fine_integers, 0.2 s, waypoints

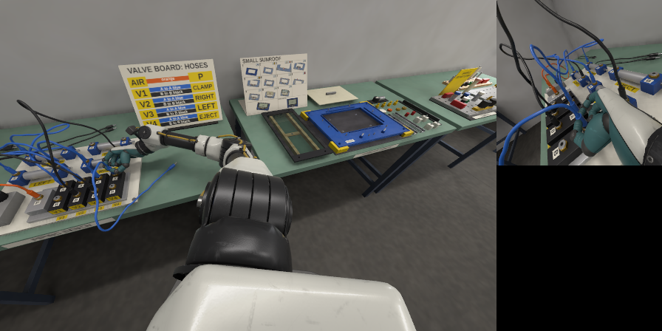R 538 -420 71, 33 82 -46, 93 -36 2, 1, tips 19 35 104, 19 58 107, 6 45 63, -10 43 55, -22 42 50. Base. Head -85 49. Camera 15 -80 578, 3 -65 -76, -100 -9 4
53780,-41984,7114,-18790,-13037,-11512,90,1936,3549,10401,1887,5754,10699,649,4525,6278,-1003,4335,5529,-2193,4205,5029,0,0,0,-14817,8530

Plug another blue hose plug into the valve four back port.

53389,-42415,5972,-18856,-12942,-11376,47,2002,5271,9489,2287,3853,9406,650,4489,6253,-1015,4359,5493,-2140,4161,5073,-2,0,0,-14812,8529
